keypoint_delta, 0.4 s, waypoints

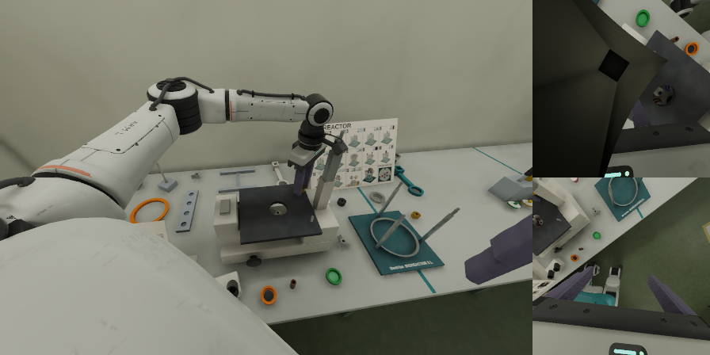R 288 203 36, 0 100 0, 81 0 -59, 128. L 117 420 415, 0 100 0, -65 0 -76, 33. Base. Head 36 42. Camera 1363, 0 67 74, 100 0 0

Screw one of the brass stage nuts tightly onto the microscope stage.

R500500500 L500500500541500488460499513 B500500500
